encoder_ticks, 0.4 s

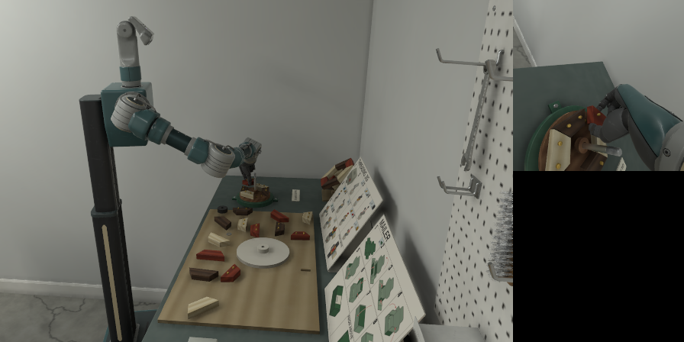R joints 62 14 -84 79 84 -49 -54, 502 162 939, 20 7 -98, -28 96 1, 14, tips 15 26 124, 15 66 125, 7 45 62, -10 43 56, -22 42 51. Torso joints 833. Base. Camera 328 -1614 1648, 11 93 -35, 99 -12 0
2751,2206,1088,2950,3007,1489,1438,14,15,26,124,15,66,125,7,45,62,-10,43,56,-22,42,51,833,0,0,2048

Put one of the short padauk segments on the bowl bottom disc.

2746,2205,1075,2937,3012,1502,1418,0,16,40,120,17,51,121,7,45,62,-10,43,56,-22,42,51,833,0,0,2048
